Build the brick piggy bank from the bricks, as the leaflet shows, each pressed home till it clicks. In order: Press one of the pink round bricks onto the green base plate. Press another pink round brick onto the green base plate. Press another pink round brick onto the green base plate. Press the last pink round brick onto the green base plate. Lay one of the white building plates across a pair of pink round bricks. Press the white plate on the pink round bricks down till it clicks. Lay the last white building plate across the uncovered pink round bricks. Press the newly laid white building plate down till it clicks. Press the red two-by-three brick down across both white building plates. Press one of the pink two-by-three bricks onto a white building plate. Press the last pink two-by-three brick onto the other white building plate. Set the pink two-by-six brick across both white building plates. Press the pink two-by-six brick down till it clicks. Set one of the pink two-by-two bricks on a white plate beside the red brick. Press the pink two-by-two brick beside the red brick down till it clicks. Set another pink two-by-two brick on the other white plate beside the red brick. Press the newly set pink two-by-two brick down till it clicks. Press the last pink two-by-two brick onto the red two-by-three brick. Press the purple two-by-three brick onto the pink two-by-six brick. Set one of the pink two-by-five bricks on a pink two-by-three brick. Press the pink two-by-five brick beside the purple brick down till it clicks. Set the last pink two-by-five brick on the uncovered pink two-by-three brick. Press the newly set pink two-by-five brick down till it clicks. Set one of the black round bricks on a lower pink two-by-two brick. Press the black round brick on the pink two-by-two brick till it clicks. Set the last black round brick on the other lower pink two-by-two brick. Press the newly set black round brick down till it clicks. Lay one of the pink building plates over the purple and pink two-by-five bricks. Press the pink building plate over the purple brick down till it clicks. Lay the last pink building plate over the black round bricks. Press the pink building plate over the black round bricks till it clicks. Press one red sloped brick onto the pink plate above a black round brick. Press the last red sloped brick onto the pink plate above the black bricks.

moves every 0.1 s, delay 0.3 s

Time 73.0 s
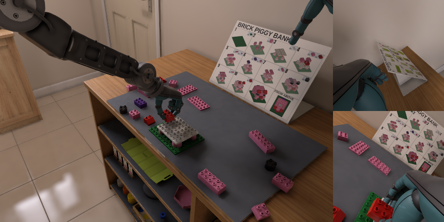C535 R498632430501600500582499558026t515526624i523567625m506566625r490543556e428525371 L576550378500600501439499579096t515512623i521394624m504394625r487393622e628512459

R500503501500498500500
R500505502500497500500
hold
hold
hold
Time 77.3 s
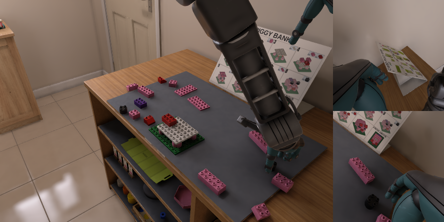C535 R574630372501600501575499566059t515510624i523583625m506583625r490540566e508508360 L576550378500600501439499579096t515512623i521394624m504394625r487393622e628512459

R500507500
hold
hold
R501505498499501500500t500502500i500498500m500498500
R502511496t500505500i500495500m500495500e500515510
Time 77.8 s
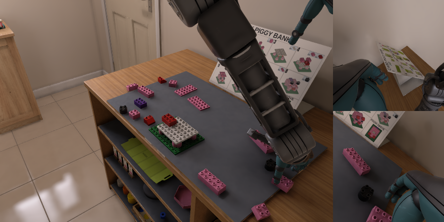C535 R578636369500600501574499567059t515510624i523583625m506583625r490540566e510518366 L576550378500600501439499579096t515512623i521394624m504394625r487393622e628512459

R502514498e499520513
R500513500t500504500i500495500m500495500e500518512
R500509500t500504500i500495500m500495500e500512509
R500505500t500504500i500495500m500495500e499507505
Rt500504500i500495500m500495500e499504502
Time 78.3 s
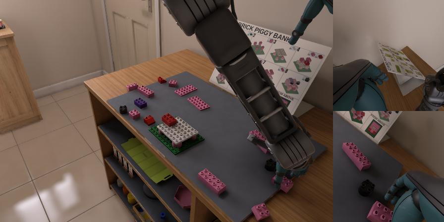C535 R578641368500600500575500566049t515514624i523578625m506578625r490540566e510525371 L576550378500600501439499579096t515512623i521394624m504394625r487393622e628512459

Rt500504500i500495500m500495500
Rt500504500i500495500m500495500
Rt500504500i500495500m500495500
Rt500505500i500495500m500495500
Rt500505500i500495500m500495500
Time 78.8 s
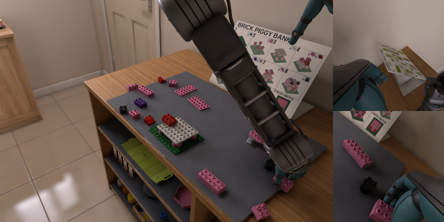C535 R578642368500600500575500566034t515520624i523570625m506570625r490540566e509527372 L576550378500600501439499579096t515512623i521394624m504394625r487393622e628512459

Rt500501500i500499500m500499500
Rt501513497i500494498m500495498r500501498
R500497499t502525492i499488496m500489495r500500497
R499492500t503533488i498484495m500485493r500500497
R498482501500500501500r500500497e489482479
R494473505t503532488i498483494m499483493r500500497e483474471
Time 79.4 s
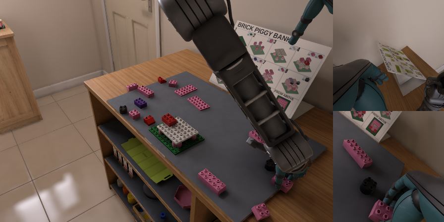C535 R578642368500600500575500566028t515523625i524566626m506566626r490540566e509527372 L576550378500600501439499579096t515512623i521394624m504394625r487393622e628512459

R484470514500501500500r500500497
R473473525500502500500r500500497
R463483533501502500500
R458493538r500501497
R456498540501501500500
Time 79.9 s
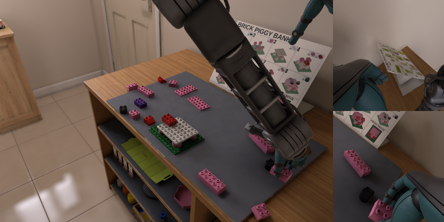C535 R575632371500600499576501566025t515525624i524566625m507566625r490540561e503515360 L576550378500600501439499579096t515512623i521394624m504394625r487393622e628512459

R456499540
R456500539500502500500t504532488r500501499
R456500539
R456500539501501500500
R457500539501502500500
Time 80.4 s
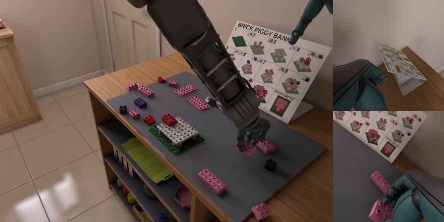C535 R552627390500600500577500563025t515525624i525565625m507566625r490541557e489506351 L576550378500600501439499579096t515512623i521394624m504394625r487393622e628512459

R456500539
R457500538500501501500
R462500534500501500500e467516507
R467500529501501500500e462518510
R474501522501501500500e467515510
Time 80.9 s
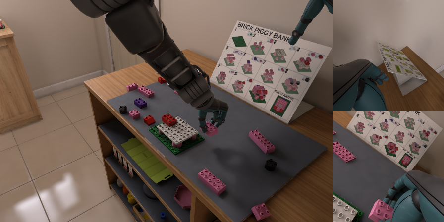C535 R526627414500600500580500560025t516525624i525565625m507566625r490542556e472512351 L576550378500600501439499579096t515512623i521394624m504394625r487393622e628512459

R483502515500501500500e475512509
R491502508
R497501503
hold
hold
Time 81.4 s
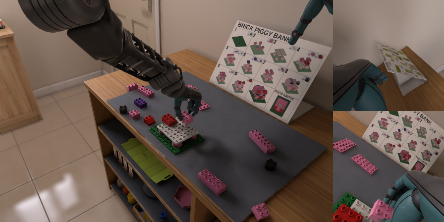C535 R511628426500600500581500559025t516525624i525565625m507566625r490542556e456519355 L576550378500600501439499579096t515512623i521394624m504394625r487393622e628512459

R502501500499501500500
R504503500e497505503
R504509500499501500500e494510507
R501515500e495512508
R500512501500500499500e498509506
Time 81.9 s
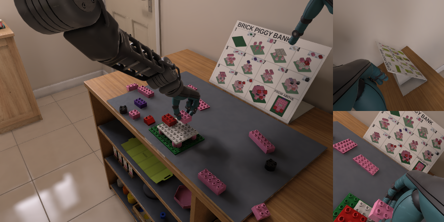C535 R511628427500600500581500558025t516525624i525565625m507566625r490542556e456520355 L576550378500600501439499579096t515512623i521394624m504394625r487393622e628512459

R500507500
Rt505532488i497483494r500501499
hold
hold
R499502500
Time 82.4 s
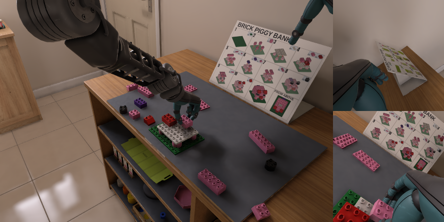C535 R512634426501600499582500558025t516525624i525565625m507566625r490542556e455524358 L576550378500600501439499579096t515512623i521394624m504394625r487393622e628512459

R499505500
R499506500
R500508500
R500511500
R500512500t502533488i497484495m499486494
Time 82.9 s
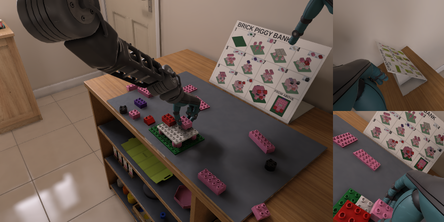C535 R512634427501600499582500558025t517525624i524565625m507565625r490543555e454525359 L576550378500600501439499579096t515512623i521394624m504394625r487393622e628512459

R499509499
R499508499
hold
hold
R499504499t501518496i499492498m499493498
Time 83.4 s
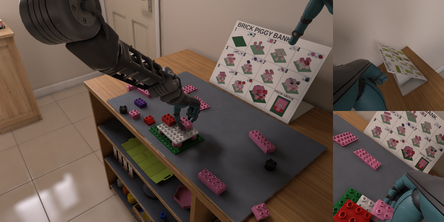C535 R512636427501600499581500558025t515524624i523564625m507564624r490543555e455526359 L576550378500600501439499579096t515512623i521394624m504394625r487393622e628512459

R499501500t501500500i500499500m500499500
R500500500t500498500i500502500m500502500
R500500499t500496500i500504500m500504500
R499497499t500492500i500511500m500511500r500499503
R499492501500499500500t500486499i500517500m500517500r500498506
R496484506499495501500t500490499i500513500m500513500r500498508e504490493
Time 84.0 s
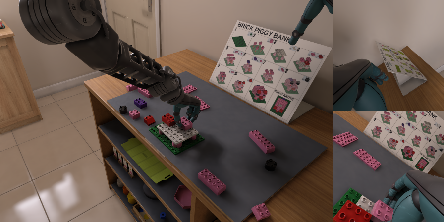C535 R512635427501600499582500558030t515521624i523566625m507566625r490543555e455526359 L576550378500600501439499579096t515512623i521394624m504394625r487393622e628512459

R491479513499490502500t500496500e507488491
R482484526498484502500r500499504e510496496
R473492539497480503500e511508503
R468497547497478503500r500500502e509517509
R466499549497477503500e505524515
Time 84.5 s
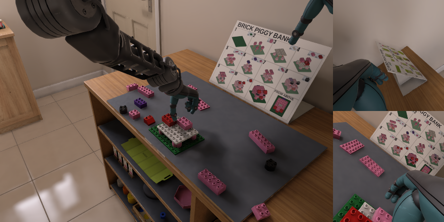C535 R509628431499600498575502566059t515509624i523583625m507583625r490541564e456522357 L576550378500600501439499579096t515512623i521394624m504394625r487393622e628512459

R466500548496477503500e501528520
R467500549495477502500e496531526
R467499549495477502500e491532531
R466499549496477502500e486532537
R466500548496477501500e481531542
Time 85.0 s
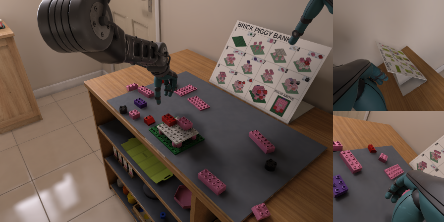C535 R491627456496599489541511590058t515510624i523583625m507583625r490540566e459531363 L576550378500600501439499579096t515512623i521394624m504394625r487393622e628512459

R466500548495477500500e477528547
R466500548495477500500e475524552
R466500549495477500500e476520554
R466500549495477499500e484517553
R466502547496478499500e490514551
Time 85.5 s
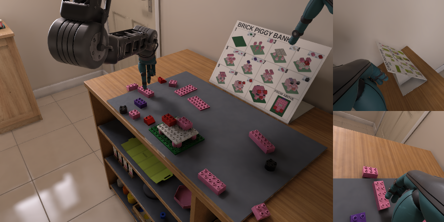C535 R470627484502598479494521598058t515510624i523583625m507583625r490540566e447551390 L576550378500600501439499579096t515512623i521394624m504394625r487393622e628512459

R471509540496480499500e495510545
R478516531497483498500e496506539
R487520519498487499500e500504527
R494521508499491499500
R499514501
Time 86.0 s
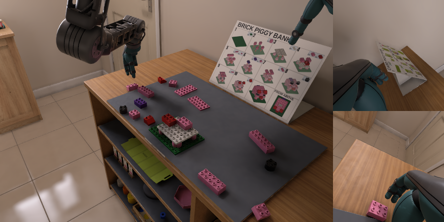C535 R454631507513595473458530586058t515510624i523583625m507583625r490540566e442557416 L576550378500600501439499579096t515512623i521394624m504394625r487393622e628512459

R499505500500499500500
R499500500
hold
hold
hold
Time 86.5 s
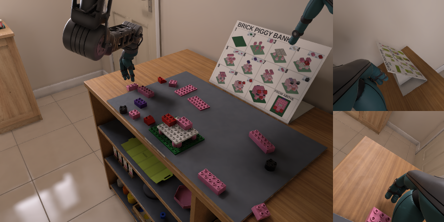C535 R452637509516595473451531582058t515510624i523583625m507583625r490540566e443559420 L576550378500600501439499579096t515512623i521394624m504394625r487393622e628512459

R503507498500500501500t500505500i500495500m500495500
R506513496500501501500
R506516495500501501500t500505500i500495500m500495500
R503515496t500504500i500495500m500496500
R502512497t500504500i500495500m500496500
R501507498t500504500i500496500m500496500
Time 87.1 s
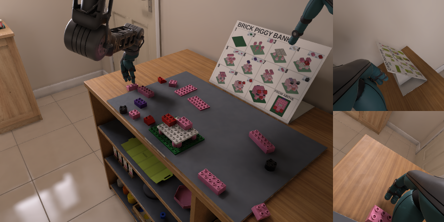C535 R454641508515595473452531582050t515514624i523579625m507579625r490540566e444559420 L576550378500600501439499579096t515512623i521394624m504394625r487393622e628512459

Rt500504500i500496500m500496500
Rt500504500i500496500m500496500
Rt500504500i500496500m500496500
Rt500504500i500496500m500496500
Rt500504500i500496500m500496500
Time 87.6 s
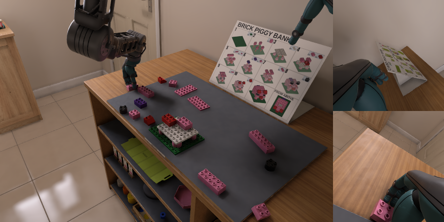C535 R455645507515595473452530582037t515520624i523572625m506573625r490540566e445559420 L576550378500600501439499579096t515512623i521394624m504394625r487393622e628512459

Rt500505500i500496500m500496500
Rt499500500i500501500m500496500
Rt501512497i499495498m500496498r500500499
R500497501t502524493i499489497m499491496r500500497
R500492501500501500500t503533488i498485496m499486494
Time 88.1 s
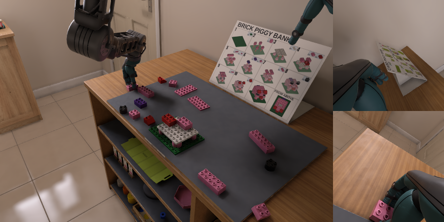C535 R455645507515595473452530582029t515523625i524568625m507567625r490540566e445559420 L576550378500600501439499579096t515512623i521394624m504394625r487393622e628512459

R500481499501505500500r500500497
R502471494502510501500i498483495m499485494r500500497
R508464482503516502500
R515463470504520502500r500500497
R521473457504521501500
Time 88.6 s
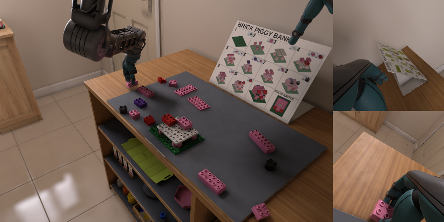C535 R455637506512596474458529586026t515526624i523567625m506567625r490541562e442558417 L576550378500600501439499579096t515512623i521394624m504394625r487393622e628512459

R525484450504522501500m500485494r500501497
R527493446504523500500
R526498445504523500500e486471459
R526500445505522499500r500501498
R527501445505522499500
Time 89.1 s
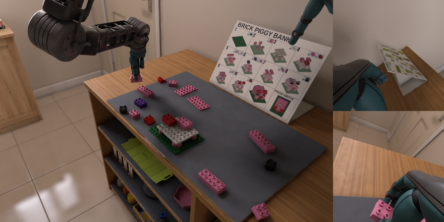C535 R466624484500598480495520598025t515526624i523567625m506567625r490541558e430546395 L576550378500600501439499579096t515512623i521394624m504394625r487393622e628512459

R525501445504523499500
R525501446504523498500
R526500446504522498500
R526500445504522498500
R525501446504522497500
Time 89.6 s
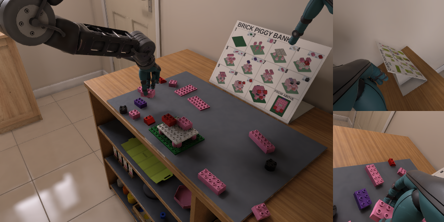C535 R480624454495599490537511592025t515526624i523567625m506567625r490542556e424530378 L576550378500600501439499579096t515512623i521394624m504394625r487393622e628512459

R524501447503522497500
R522502452503520497500
R519503460502517497500
R513508472501513498500
R507513484501509499500
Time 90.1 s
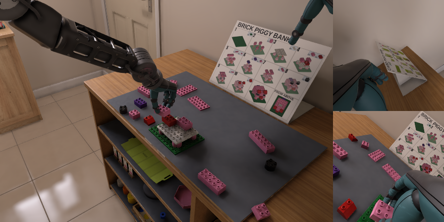C535 R493624428497600498569504572025t515526624i523567625m506567625r490542556e421520372 L576550378500600501439499579096t515512623i521394624m504394625r487393622e628512459

R503510493501505499500
hold
hold
hold
R501501500501500503500
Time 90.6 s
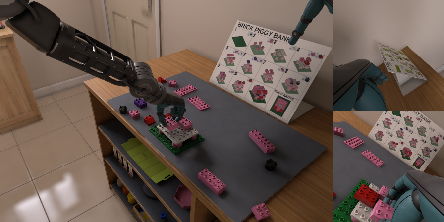C535 R498628417500600501581500558025t515526624i523567625m506567625r490542556e422519371 L576550378500600501439499579096t515512623i521394624m504394625r487393622e628512459

R501503499502500506500
R501509499
R500513501
R499512501
R500507500501500500500
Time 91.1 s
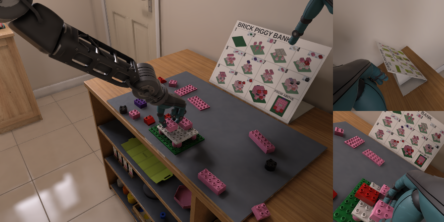C535 R499630417495600502581503558025t515526624i523567625m506567625r490542556e425520370 L576550378500600501439499579096t515512623i521394624m504394625r487393622e628512459

hold
hold
hold
R501502500
R501504500499500500500
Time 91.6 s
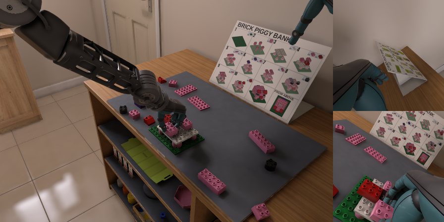C535 R498634417495600503581502558025t515526624i523567625m506567625r490542556e427522370 L576550378500600501439499579096t515512623i521394624m504394625r487393622e628512459

R501506500
R500508500
R499509500
R499510500
hold
R499508500
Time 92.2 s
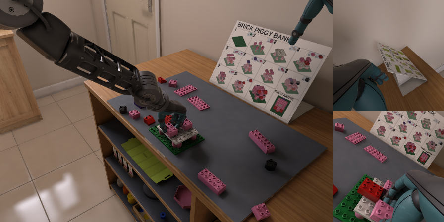C535 R499635417495600503581503558025t515526624i524566625m506567625r490542556e427523370 L576550378500600501439499579096t515512623i521394624m504394625r487393622e628512459

hold
hold
R499504500t501517496i499492498m500493498
R499501500t500501500i500500501m500499500
R500500500t500498500i500502500m500502500
R499500500t500496500i500504500m500504500
